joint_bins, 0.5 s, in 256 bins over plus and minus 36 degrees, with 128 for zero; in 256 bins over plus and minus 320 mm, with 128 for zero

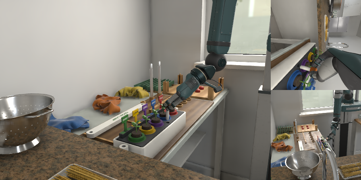R joints 40 58 116 -50 -59, 472 -376 150, 4 -71 -71, 100 5 0, 13, tips 15 32 124, 21 59 126, 4 60 125. Torso joints 824. Base. Camera 1188 -27 427, -79 -56 -26, -57 82 -4

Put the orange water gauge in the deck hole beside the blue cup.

128 133 124 128 132 0 128 128 128 128 128 128 128 128 128 128 128 128 128
